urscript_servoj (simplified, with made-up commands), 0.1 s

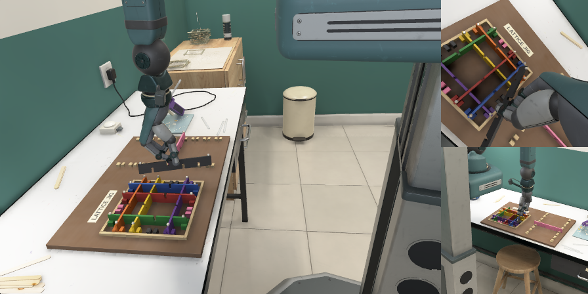R joints -7 62 115 -1 -14, 413 48 844, -51 -20 -84, 79 28 -54, 0, tips 37 46 120, 21 49 121, 6 40 64. Torso joints 820. Base. Camera 38 565 1219, 39 -78 -50, -91 -40 -8
servoj([-0.1165, 1.0750, 2.0064, -0.0131, -0.2358])
rq_move(255)
set_thumb([0.037, 0.046, 0.120])
set_index([0.021, 0.049, 0.121])
set_middle([0.006, 0.040, 0.064])
set_torso([0.820])
set_base([0.000, 0.000, 0.0000])

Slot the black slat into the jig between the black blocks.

servoj([-0.2106, 1.0762, 1.9973, -0.0168, -0.4825])
set_thumb([0.036, 0.046, 0.121])
set_index([0.021, 0.048, 0.121])
set_base([0.000, 0.000, -0.0001])
